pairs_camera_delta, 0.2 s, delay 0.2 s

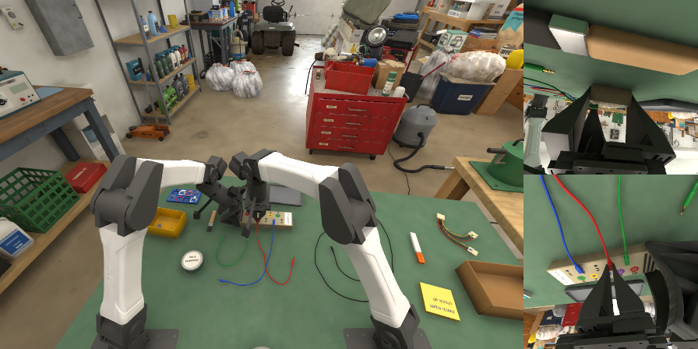R -13 149 755, 3 54 84, -100 -6 7, 7. L -83 153 800, 69 58 43, 8 -66 75, 60. Camera 654, 0 -76 -66

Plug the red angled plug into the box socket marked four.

R: position x=+0 y=+4 z=+4 rotation rx=-0.3 ry=+0.2 rz=-0.2 grip=-5 | L: position x=+0 y=+0 z=+0 grip=-5
